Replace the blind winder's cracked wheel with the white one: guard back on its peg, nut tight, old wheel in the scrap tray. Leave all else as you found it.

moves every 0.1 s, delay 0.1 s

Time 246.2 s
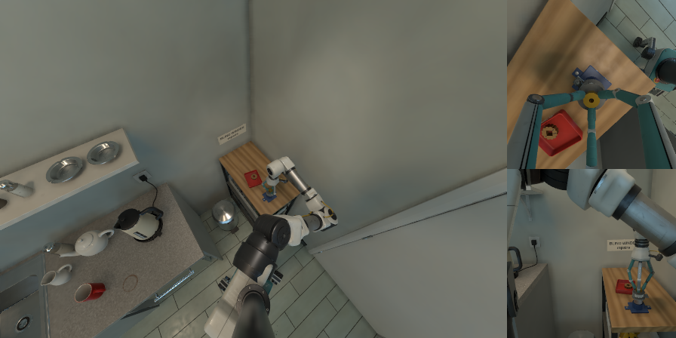C557 R532771378500600501424500435024t500481699i516509699m485509699e589711310

R499499499500575500500e501499502
R499499499500575501500e497504499
R499499499500572501500
R499499499500553501500
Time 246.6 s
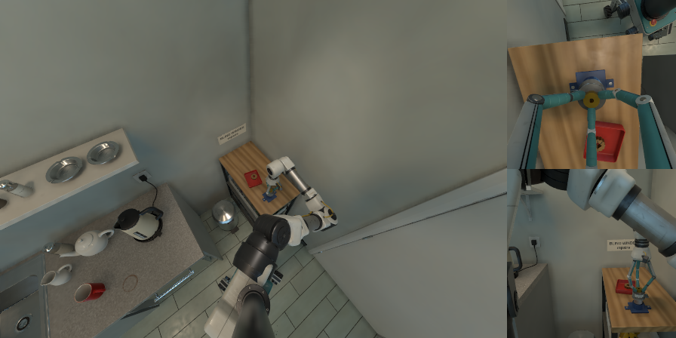C557 R532771378500600501401500510024t500481699i516510699m484509699e589711310

R499499499500531500500
hold
hold
hold
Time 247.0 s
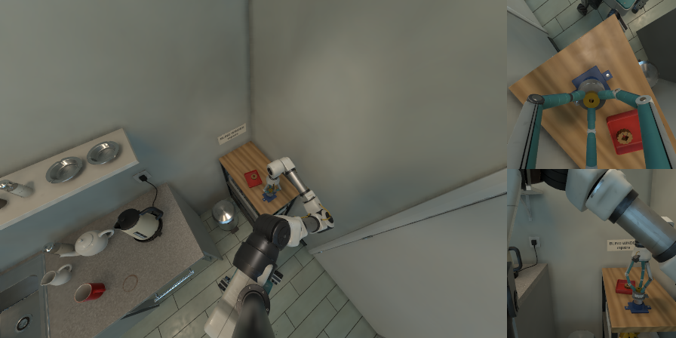C557 R532771378500600501411500545024t500481699i516510699m484509699e586715308

hold
Rt500507498i489495497m510494497
Rt500502499i496498499m504498499
Rt500499500i501500500m499500500
Rt500499500i501501500m499501500
Rt500498500i502501500m499501500
Rt500498500i502501500m498501500
Rt500497500i503502500m497502500
Rt500497500
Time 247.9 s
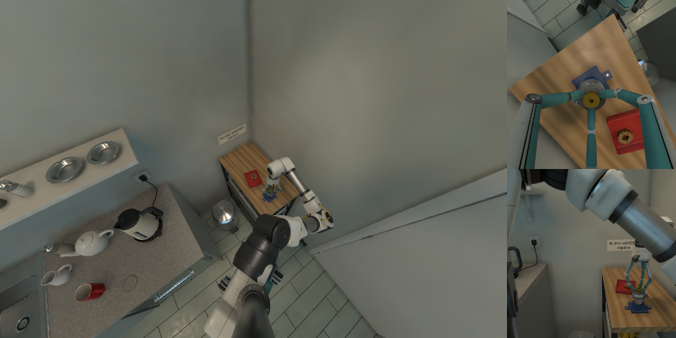C557 R532771378500600501411500545030t500478699i519511699m482510699e586715308

Rm498501500
Ri501500500m499501500
R499499499500496500500
R499499499500478500500
R499499499500456500500
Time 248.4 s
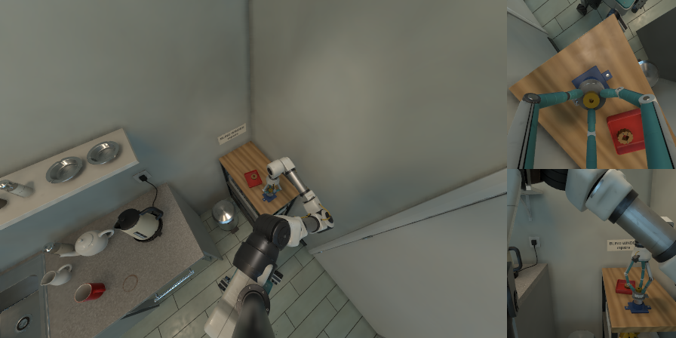C557 R532771378500600501410500544036t500475699i521512699m479512699e586715308

R500499499500439500500
R500499499500430500500
R500499499500427500500
R499499499500426500500
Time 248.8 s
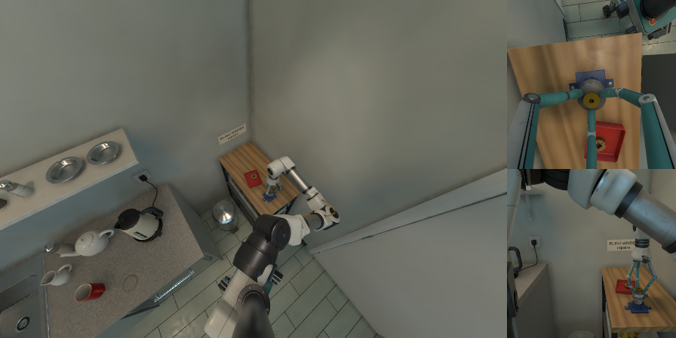C557 R532771378500600500400500491036t500475699i521512699m479512699e592707311

R499499499500426500500e509478510
R499499499500426500500e503491505
R499499499500427500500e501496503
R499499499501426500500e500500501
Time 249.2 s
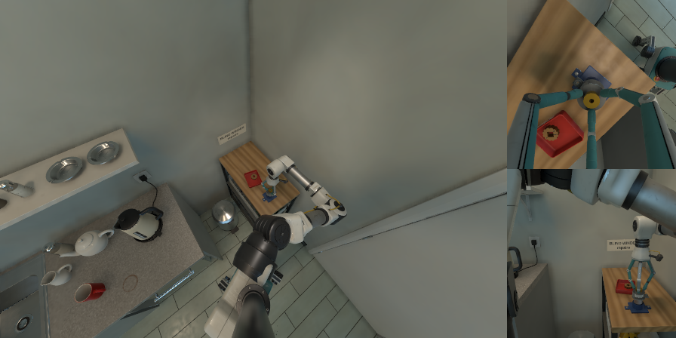C557 R532771378500600500437500422036t500475699i521512699m479512699e596698315

R499499499501426500500e500498502
R499498499501426500500e499500501
R499498499500426499500e498504500
R499498499500426499500e499502501
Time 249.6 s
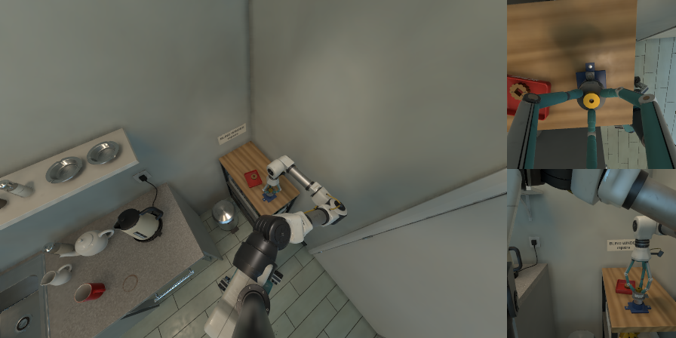C557 R532771378500600500512500401036t500475699i521512699m479512699e596698315

R499499499500426500500e499502500
R499499499500426500500e500500500
R499499499500426500500e501497502
R499499499500426500500e500500501
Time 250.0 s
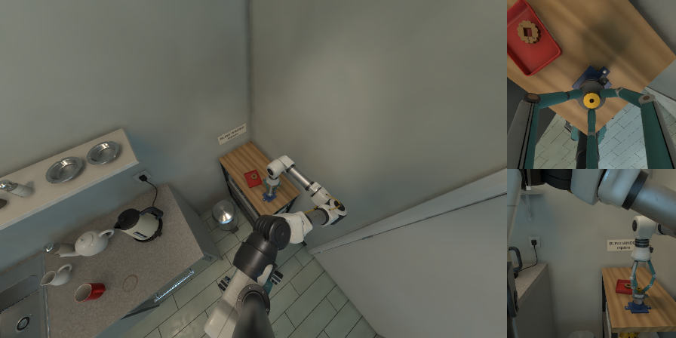C557 R532771378500600500580500440036t500475699i521512699m479512699e596698315

R499499499500426500500e500498502
R499499500500426500500e499500502
R500499499500426500500e498504499
R500499499501425500500e499502499
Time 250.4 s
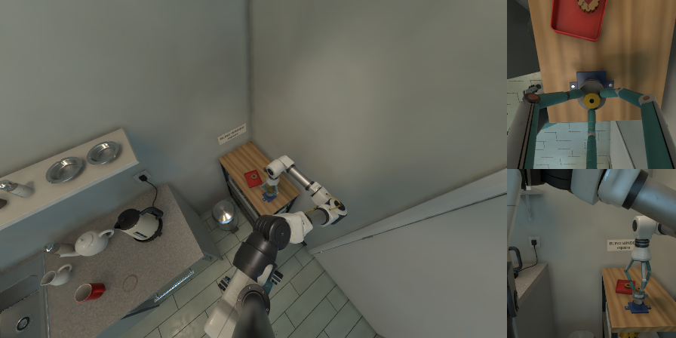C557 R532771378500600500599500516036t500475699i521512699m479512699e596698315

R499499499501426500500e499501500
R499499499500426500500e499500502
R499499499500426499500e500497504
R499499499500429499500
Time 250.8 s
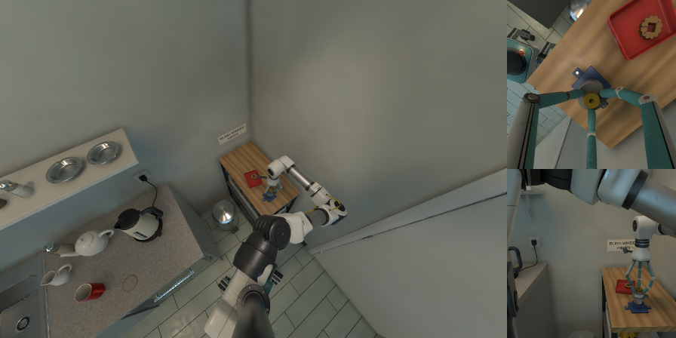C557 R532771378500600501556500583036t500475699i521512699m479512699e596698315

R499499499500448500500
R499498499500470500500
R500499499
hold
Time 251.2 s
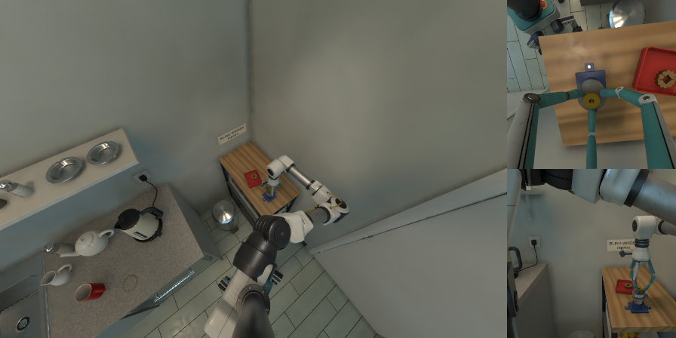C557 R532771378500600500497500600036t500475699i521512699m479512699e597694316

hold
hold
Rt500502500i498499500m502499500
Rt500505500i496498500m504497500
hold
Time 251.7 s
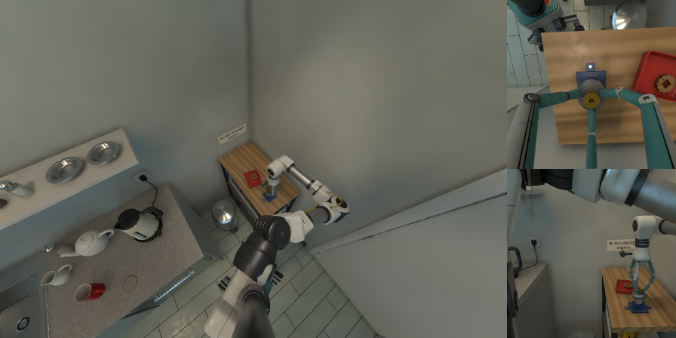C557 R532771378500600500494500600034t500477699i520512699m480512699e597694317

Rt500504500i496498500m504497500
Rt500505500i496498500m504498500
Rt500501500i500499500m501500500
Rt500504499i495497498m506497498
Rt500508497i489494496m511493496
R499499500500503500500t500511496i486492495m514491495
R499499499500522500500e495513496
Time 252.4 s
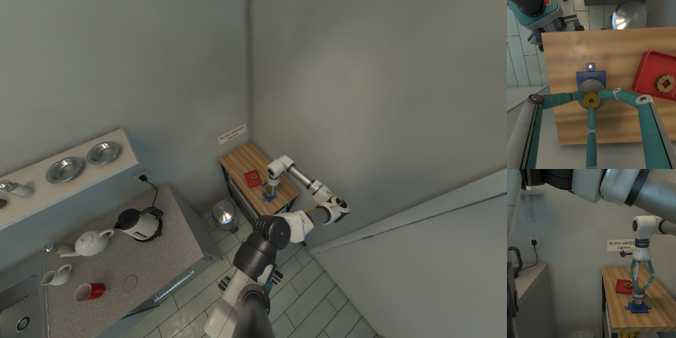C557 R532771378500600500494500600025t500481699i517510699m484510699e597694317

R499499499500544500500m513492495
R499498499500561500500e486532488
R499498499500569500500
R499499499500572500500e480538486
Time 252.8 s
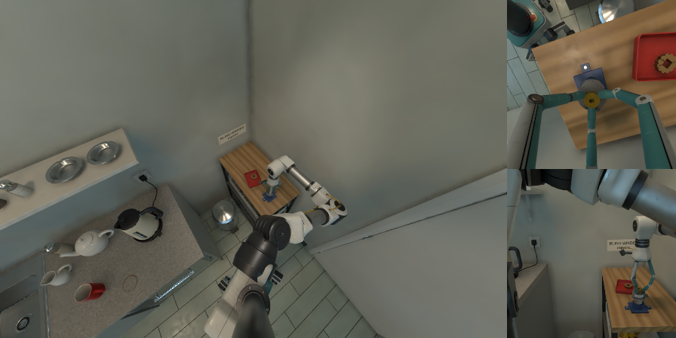C557 R532771378500600500529500596024t500482699i517509699m485509699e595699314

R499499499500573500500e484529490
R499499499500574500500e488519494
R499498500500574500500e494509498
R499498500500574500500i486494495e496505500
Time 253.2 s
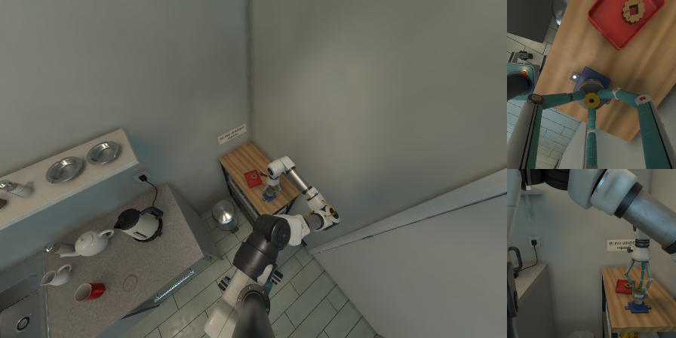C557 R532771378500600500588500547024t500482699i517509699m485509699e591709310

R499499500500574500500e497504500
R499499499500574500500e498503500
R499499499500574500500e499500502
R499498499500573500500e501498502
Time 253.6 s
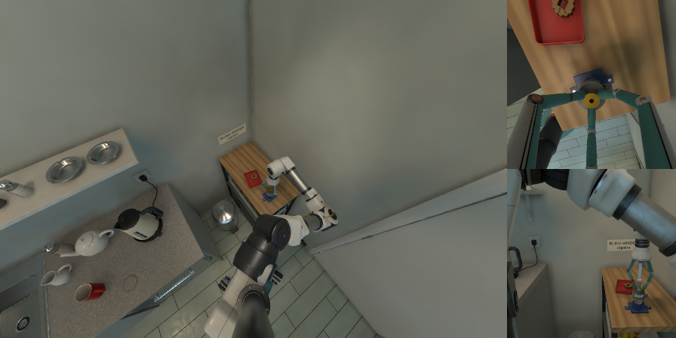C557 R532771378499600500595501469024t500482699i516509699m484509699e589710310

R499498499500573500500e500499502
R499498499500574500500e499500502
R499499499500574500500e500498502
R499499499500574500500m512491495e501497503
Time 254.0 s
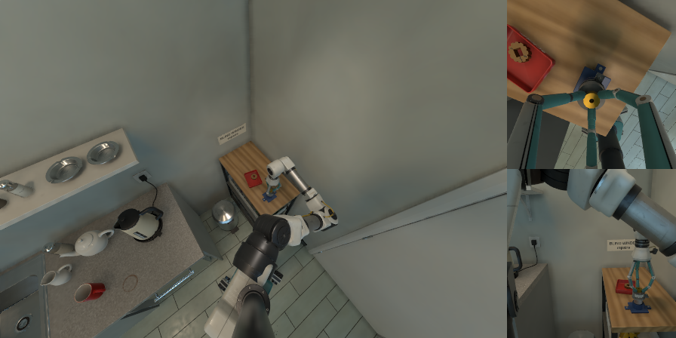C557 R532771378500600500544500410024t500482699i516509699m484509699e590710310

R499499499500574500500e498502501
R499498499500574500500e498503501
R499498499500574500500e498502501
R499498499500574500500e498501501
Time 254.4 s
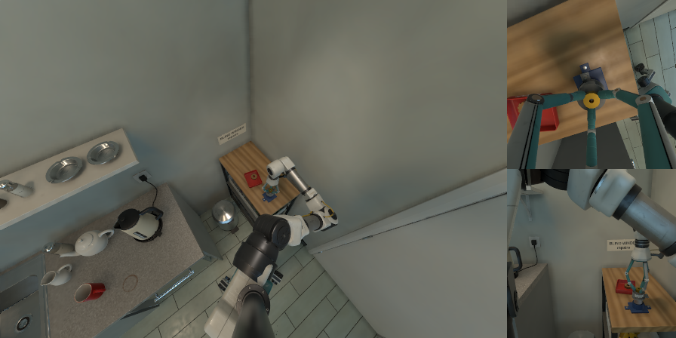C557 R532771378500600500466500406024t500482699i516509699m484509699e589710310

R499499499500574500500e499501501
R499499499500574500500e500499502
R499498499500574500500e501498502
R499498499500574500500e497503500
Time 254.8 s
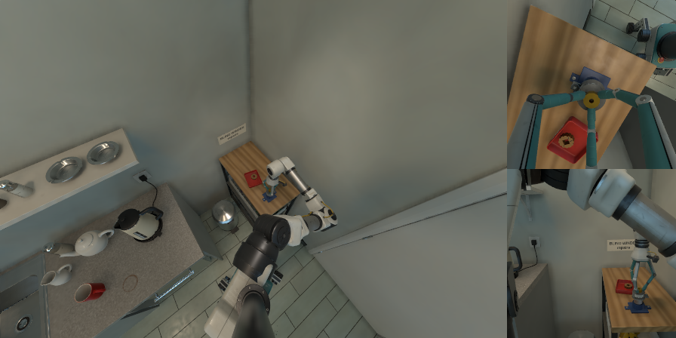C557 R532771378500600500409500460024t500482699i516509699m484509699e589711310

R499498499500570500500
R499498499500551500500
R499498499500530500500
hold
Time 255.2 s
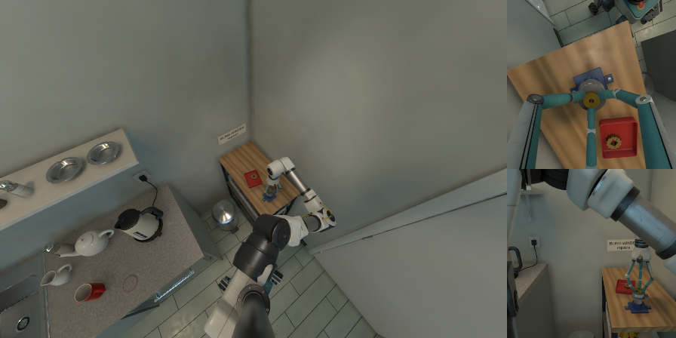C557 R532771378500600500405500532024t500482699i516509699m484509699e587714309

hold
hold
hold
Rt500507498i490496497m509493497
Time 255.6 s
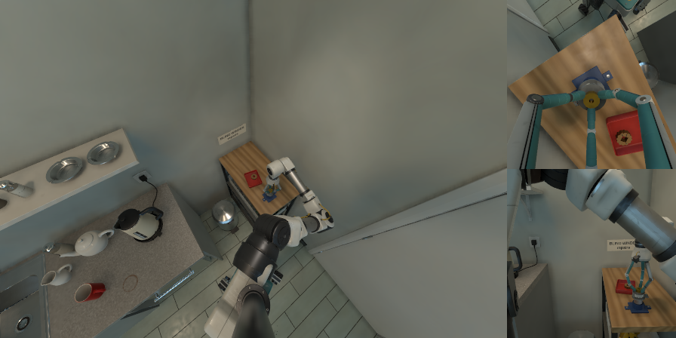C557 R532771378500600500410500543024t500482699i516509699m484509699e586715308

Rt500502499i496499499m503498499
Rt500499500i501500500m499500500
Rt500499500i501501500m499501500
Rt500499500i502501500m499501500
Rt500498500i502501500m498501500
Rt500497500i503501500m498501500
Ri502501500m497502500
Rt500498500
Ri501501500
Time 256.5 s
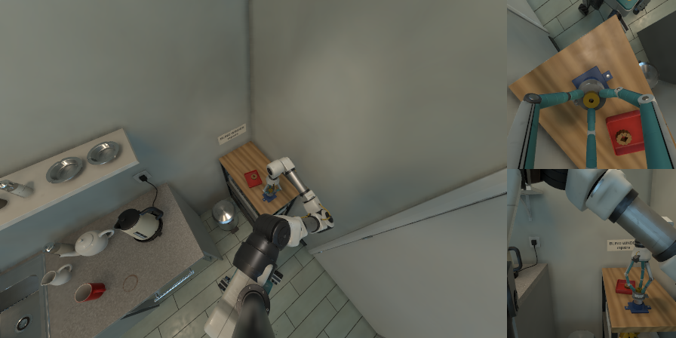C557 R532771378500600500410500543034t500477699i520511699m480512699e586715308

R499499499500496500500
R499499499500478500500t500499500
R500499499500456500500
R500499499500439500500
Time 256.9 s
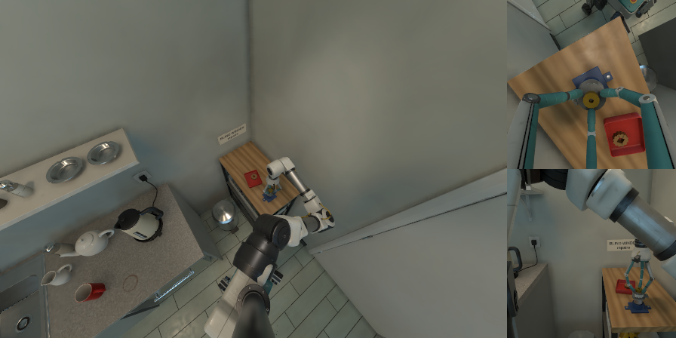C557 R532771378500600500405500532036t500475699i521512699m479512700e587714309

R500499499500430500500
R499499499500427500500
R499499499500426500500
R499499499500426500500e509479510
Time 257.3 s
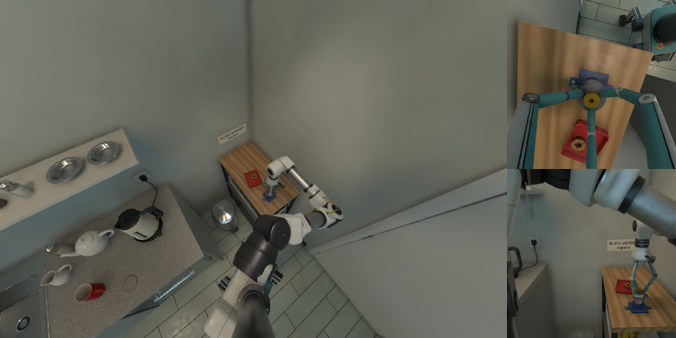C557 R532771378500600500409500459036t500475699i521512699m479512700e593703313

R499499499500426500500e504491505
R499499499500426500500e500500501
R499499499500426500500e499502500
R499499499500426500500e499502500
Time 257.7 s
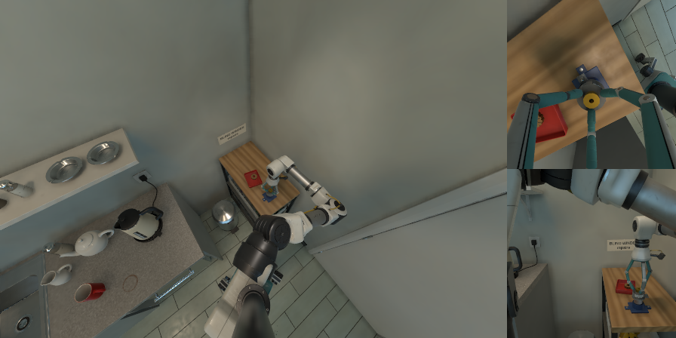C557 R532771378500600500466500406036t500475699i521512699m479512700e596698315

R499499499500426500500e500499501
R499499499500426500500e500501500
R499499499501426500500e500498502
R499499499501426500500e500499501
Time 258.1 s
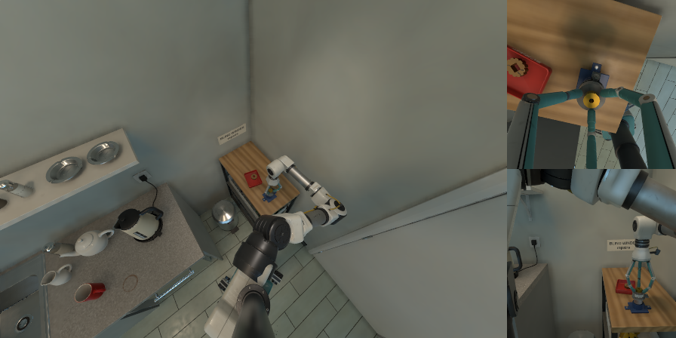C557 R532771378500600500544500410036t500475699i521512699m479512700e596698315

R500499499501426500500e499500501
R500498500500426500500e499501501
R499499499500426499500e498503501
R499499499500426499500e498503501
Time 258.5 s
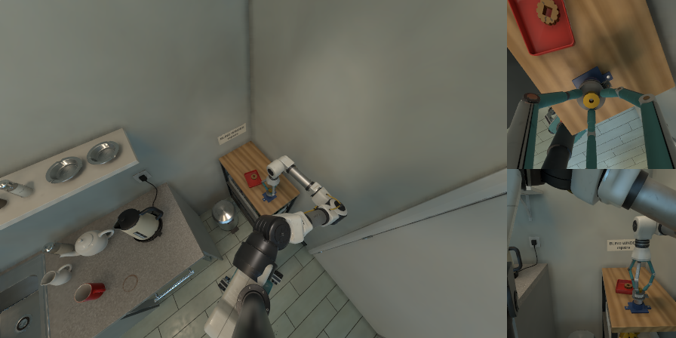C557 R532771378500600500595501470036t500475699i521512699m479512700e596698315

R499499499500425500500e500499502
R499499499500425500500e499501500
R499499499500425500500e501497502
R499499499500426500500e500499501
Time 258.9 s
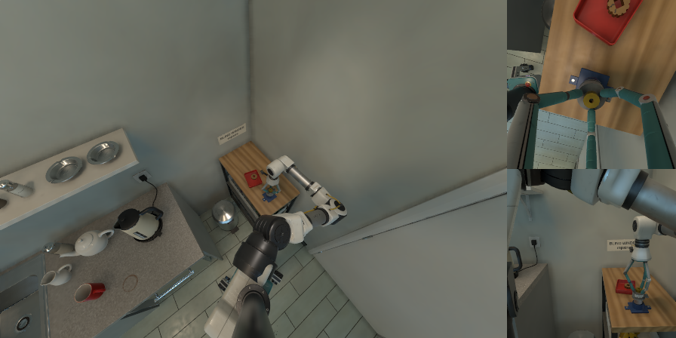C557 R532771378500600500588500548036t500475699i521512699m479512700e596698315

R499499499500426500500e500500501
R499498499500426500500e501497502
R499499500500429500500
R500499500500448499500
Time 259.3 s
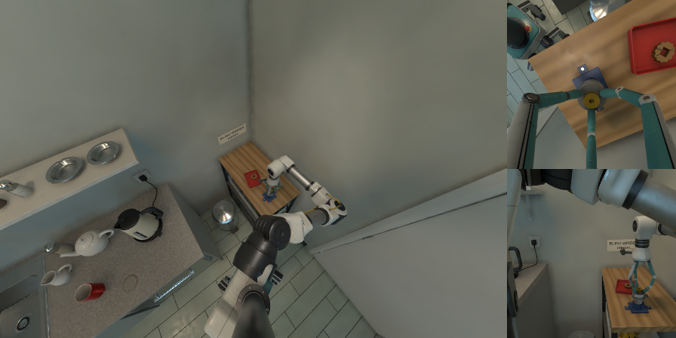C557 R532771378499600500526500597036t500475699i521512699m479512700e596698315

R500499499500470499500
hold
hold
hold
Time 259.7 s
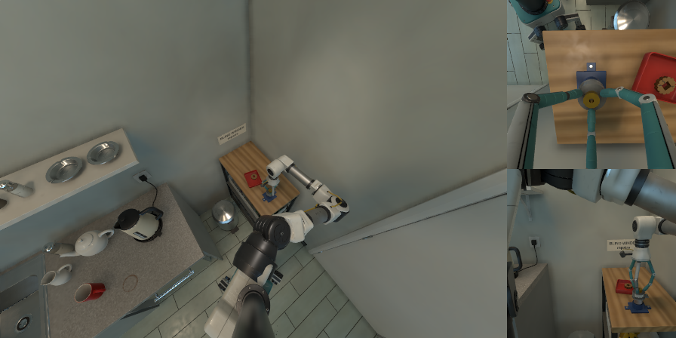C557 R532771378500600500491500600036t500475699i521512699m479512700e597694317

hold
Rt500502500i498499500m502499500
Rt500504500i496498500m504498500
hold
Rt500504500i496498500m504498500
Rt500504500i496498500m504497500
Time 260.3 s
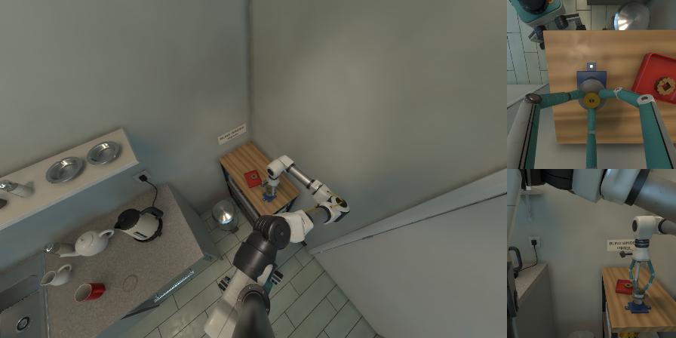C557 R532771378500600500490500600029t500479699i518511699m482510699e597693317

Ri500500501m504497500
Rt500501500i498499499m502499499
Rt500504498i492495497m508496497
Rt500507498i489493496m510494496
Ri490494497
R499499499500503500500
R499499499500522500500e495515494
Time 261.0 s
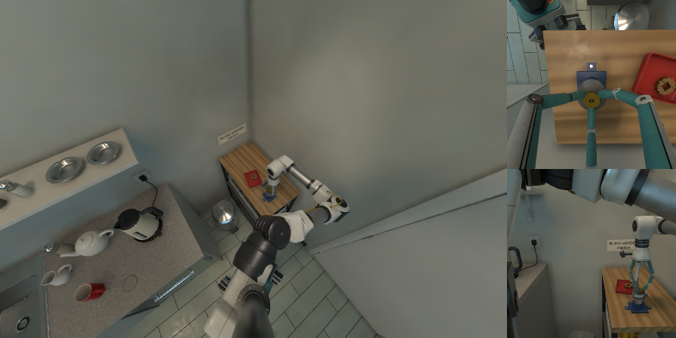C557 R532771378500600500490500600025t500481699i517509699m484509699e597693317

R499499499500544500500m510494497
R499499499501562500500i489495497
R499499499501570500500t500507498e484535486
R499499499500573500500i488495496
